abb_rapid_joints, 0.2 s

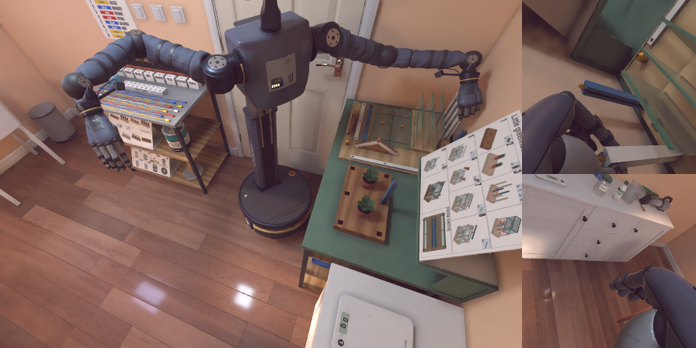R joints 75 145 -74 105 127 -65 -42, 160 -620 358, 0 0 -100, 100 0 0, 96, tips 15 -12 123, 21 106 124, 4 106 125, -13 107 122, -28 104 102. L joints 22 62 7 52 87 -77 -94, 493 670 160, 26 23 -94, -65 76 0, 8, tips 15 -26 124, 17 -53 126, 7 -44 72, -10 -41 63, -21 -39 57. Torso joints 776. Base. Camera 872 -435 913, -57 23 -79, 46 88 -8
T_ROB_R: MoveAbsJ [75.3,144.5,-73.8,105.0,127.2,-65.2,-42.0], vmax, fine, tool0;
T_ROB_R: g_MoveTo 96.0;
T_ROB_R: Set_thumb [15.0,-12.1,123.1];
T_ROB_R: Set_index [21.1,105.7,124.2];
T_ROB_R: Set_middle [4.0,106.3,125.3];
T_ROB_R: Set_ring [-12.5,106.7,121.6];
T_ROB_R: Set_little [-28.1,104.4,102.2];
T_ROB_L: MoveAbsJ [22.3,62.4,7.3,52.5,86.7,-76.9,-94.3], vmax, fine, tool0;
T_ROB_L: g_MoveTo 7.8;
T_ROB_L: Set_thumb [14.8,-25.7,124.3];
T_ROB_L: Set_index [17.0,-53.4,125.6];
T_ROB_L: Set_middle [6.6,-43.7,71.8];
T_ROB_L: Set_ring [-9.8,-40.6,63.4];
T_ROB_L: Set_little [-21.0,-38.8,57.5];
Set_torso [775.7];
Set_base [0.0,0.0,0.0];

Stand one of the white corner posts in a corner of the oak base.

T_ROB_R: MoveAbsJ [75.3,144.5,-73.9,104.9,127.2,-65.3,-42.0], vmax, fine, tool0;
T_ROB_R: Set_thumb [14.9,-12.0,123.1];
T_ROB_R: Set_index [21.1,105.6,124.3];
T_ROB_R: Set_ring [-12.6,106.7,121.6];
T_ROB_L: MoveAbsJ [22.6,63.3,7.5,53.6,86.8,-77.9,-93.0], vmax, fine, tool0;
T_ROB_L: g_MoveTo 0.0;
T_ROB_L: Set_thumb [16.8,-45.7,119.3];
T_ROB_L: Set_index [20.0,-35.4,118.6];
T_ROB_L: Set_middle [6.6,-43.7,68.8];
T_ROB_L: Set_ring [-9.8,-40.6,60.4];
T_ROB_L: Set_little [-20.0,-39.9,54.5];
